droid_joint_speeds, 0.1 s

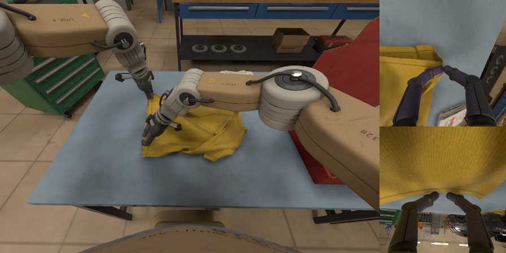R joints 88 -15 -105 56 -40 14 -16, 413 175 16, 0 61 -79, -100 -5 -4, 14, tips 0 -16 146, 0 15 147. L joints 108 8 -115 64 -63 3 -22, 591 163 90, 41 0 -91, 90 15 40, 0, tips 0 9 145, 0 -8 145. Torso joints 422. Base. Head 0 52. Camera 105 1 484, 61 0 -79, 0 -100 0

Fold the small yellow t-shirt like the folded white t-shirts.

[0.00, 0.00, 0.00, 0.00, 0.00, 0.00, 0.00, 0.85, 0.000, 0.000, 0.000, 0.000, 0.000, 0.000, -0.08, -0.03, -0.03, -0.06, 0.18, -0.16, -0.03, 1.00, 0.000, 0.000, 0.000, 0.000, 0.000, 0.000, 0.000, 0.000, 0.000, 0.00, 0.00, 0.00]
